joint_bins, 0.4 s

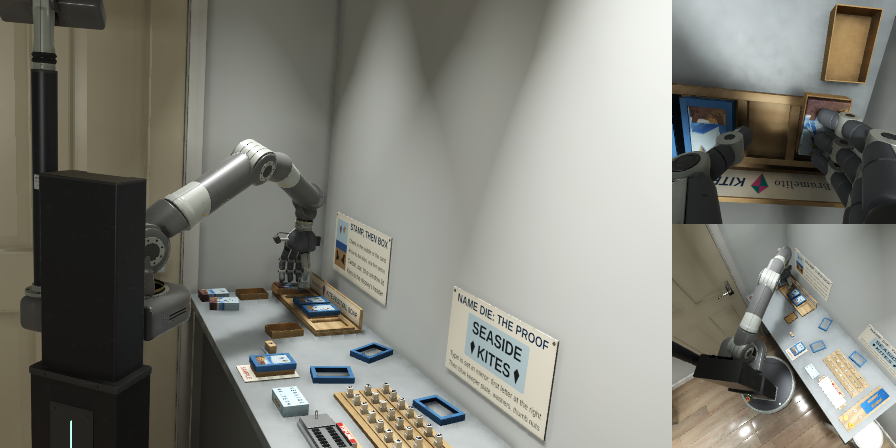R joints 27 55 26 65 -41 79 -70, 731 -141 79, -3 7 -100, 71 70 2, 76, tips 0 -51 176, 30 48 178, 0 48 178, -30 48 178. Torso joints 773. Base. Camera -1189 -888 658, 94 30 -18, 32 -94 7

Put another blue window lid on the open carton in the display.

168 102 131 178 135 99 99 128 128 128 128 128 128 128 128 128 128 128 128 128 128 128 128 128
